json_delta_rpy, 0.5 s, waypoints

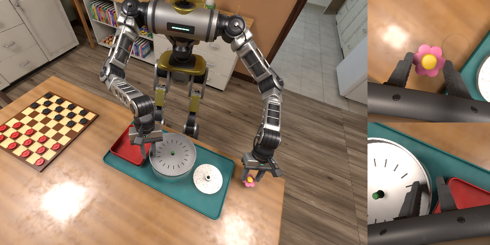R 576 -27 119, 35 13 -93, 35 -94 0, 26. L 569 395 51, 35 4 -93, 13 -99 0, 50. Base. Camera 834 99 724, -58 -3 -81, -16 98 8

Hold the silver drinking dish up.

{"right": {"position": {"x": 0.0, "y": 0.0, "z": -2.0}, "grip": 0.00}}
